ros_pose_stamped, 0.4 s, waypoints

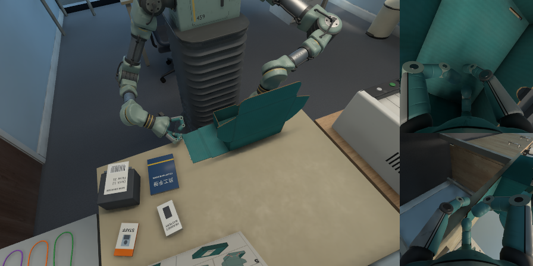R 390 -256 -11, 34 74 -59, 40 45 80, 9, tips 0 0 146, 16 9 108, -16 10 109. L 455 26 18, 5 -31 -95, -48 -84 25, 9, tips 0 0 146, 16 -9 108, -17 -10 108. Base. Camera 906 -321 704, -57 15 -81, 35 93 -7
right_pose: {position: {x: 0.3898, y: -0.2559, z: -0.0114}, orientation: {x: 0.266, y: 0.850, z: 0.451, w: 0.057}}
right_gripper: {position: 0.0092}
right_thumb: {thumb_x: 0.0000, thumb_y: -0.0003, thumb_z: 0.1463}
right_index: {index_x: 0.0162, index_y: 0.0093, index_z: 0.1084}
right_middle: {middle_x: -0.0161, middle_y: 0.0096, middle_z: 0.1087}
left_pose: {position: {x: 0.4554, y: 0.0263, z: 0.0177}, orientation: {x: 0.958, y: -0.239, z: 0.064, w: 0.146}}
left_gripper: {position: 0.0094}
left_thumb: {thumb_x: 0.0000, thumb_y: -0.0004, thumb_z: 0.1462}
left_index: {index_x: 0.0161, index_y: -0.0090, index_z: 0.1079}
left_middle: {middle_x: -0.0167, middle_y: -0.0095, middle_z: 0.1080}
base: {forward: 0.0000, left: 0.0000, turn_left: 0.000}

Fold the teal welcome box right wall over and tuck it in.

right_pose: {position: {x: 0.3989, y: -0.2518, z: -0.0119}, orientation: {x: 0.267, y: 0.850, z: 0.451, w: 0.056}}
right_gripper: {position: 0.0095}
right_index: {index_x: 0.0165, index_y: 0.0096, index_z: 0.1087}
right_middle: {middle_x: -0.0160, middle_y: 0.0091, middle_z: 0.1087}
left_pose: {position: {x: 0.4548, y: 0.0272, z: 0.0091}, orientation: {x: 0.959, y: -0.238, z: 0.062, w: 0.143}}
left_gripper: {position: 0.0133}
left_thumb: {thumb_x: 0.0000, thumb_y: 0.0061, thumb_z: 0.1500}
left_index: {index_x: 0.0162, index_y: -0.0091, index_z: 0.1078}
left_middle: {middle_x: -0.0166, middle_y: -0.0096, middle_z: 0.1084}
